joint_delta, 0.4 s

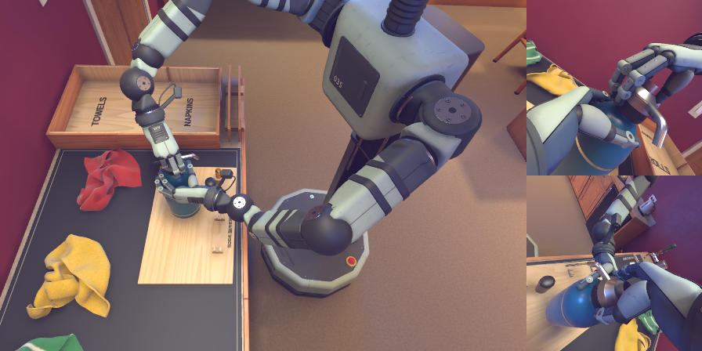R joints 117 7 11 72 -35 -45 -70, 549 -72 1030, 0 0 -100, -9 100 0, 55, tips 13 6 104, 20 73 105, 5 74 105, -8 34 55. L joints 76 17 43 81 -52 21 -6, 553 -73 990, 11 -99 -3, -99 -11 3, 67, tips 16 2 106, 20 -73 107, 6 -83 107, -8 -88 103. Torso joints 825. Base. Camera 582 439 1701, -28 -48 -83, -91 42 6

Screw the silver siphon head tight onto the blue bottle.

R495501500494500498499478t501524497i499487499m500487498r500500498 L493498498492502498501485t491483501i499502500m499510500r500507502 B500500500
